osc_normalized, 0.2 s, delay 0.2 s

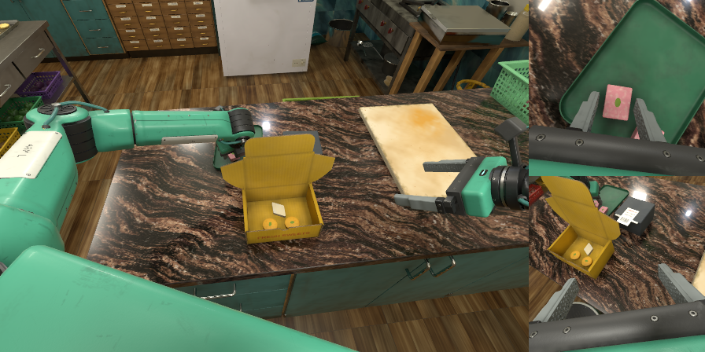R 506 -177 1174, 37 67 -64, 87 -50 -1, 110. L 680 300 947, 32 31 -89, 70 -72 0, 49. Base. Head 17 51. Camera 129 21 1571, 60 18 -78, 29 -96 0

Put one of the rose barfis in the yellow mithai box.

[0.000, 0.000, 0.000, 0.000, 0.000, 0.000, -1.00, 0.002, -0.003, -0.001, 0.000, 0.000, 0.000, 0.43, 0.000, 0.000, 0.000, 0.000, 0.000]
